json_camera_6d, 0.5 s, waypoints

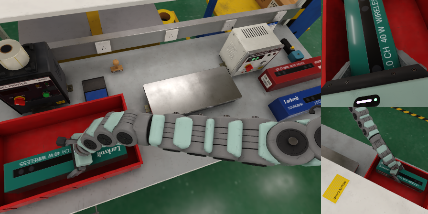R -354 211 753, -62 50 60, -33 -86 38, 99. Base. Camera 867, 11 -43 -90
{"arm": {"position": [-0.354, 0.211, 0.753], "rotation": [-0.708, -0.037, -0.706, -0.333, -0.864, 0.379], "gripper": 0.099}, "base": [0.000, 0.000, 0.000]}

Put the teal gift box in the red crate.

{"arm": {"position": [-0.357, 0.219, 0.769], "rotation": [-0.707, -0.038, -0.707, -0.332, -0.864, 0.379], "gripper": 0.089}, "base": [0.000, 0.000, 0.000]}
